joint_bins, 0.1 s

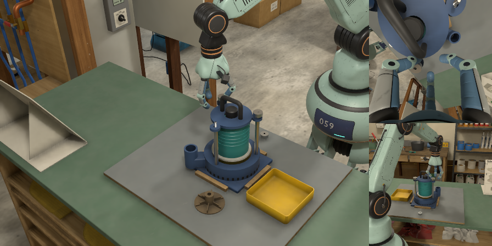R joints 23 24 88 3 63 33, 485 -207 1085, 0 0 -100, 54 -84 0, 43, tips 0 -30 146, 25 15 147, -25 15 147. Torso joints 302. Camera 1331 507 1802, -58 -57 -58, -67 74 -6

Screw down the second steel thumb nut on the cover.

132 127 130 128 127 124 77 128 128 128 128 128 128 128 128 128 128
